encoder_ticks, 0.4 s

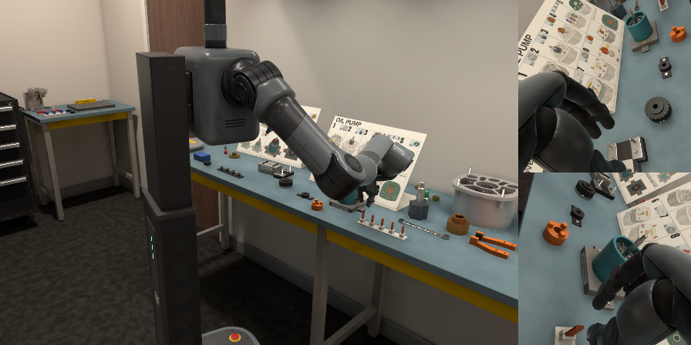R joints 19 49 -32 103 82 -62 -51, 509 -160 902, 2 9 -100, 18 98 9, 6, tips 17 31 123, 25 62 125, 6 44 75, -13 40 67. L joints -34 67 27 130 91 -63 -31, 393 378 1038, 0 0 -100, -70 71 0, 35, tips 17 -21 124, 26 -72 125, 6 -72 125, -13 -41 67. Torso joints 767. Base. Camera -371 -1119 1443, 42 84 -34, 90 -44 1
2260,2600,1688,3222,2984,1341,1469,6,17,31,123,25,62,125,6,44,75,-13,40,67,1658,2808,2360,3530,3087,1328,1696,35,17,-21,124,26,-72,125,6,-72,125,-13,-41,67,767,0,0,2048

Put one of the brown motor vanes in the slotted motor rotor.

2259,2596,1684,3214,2981,1346,1462,5,17,31,123,25,61,125,6,44,75,-13,41,67,1658,2808,2360,3531,3087,1328,1696,35,17,-21,124,26,-72,125,6,-72,125,-13,-41,67,767,0,0,2048
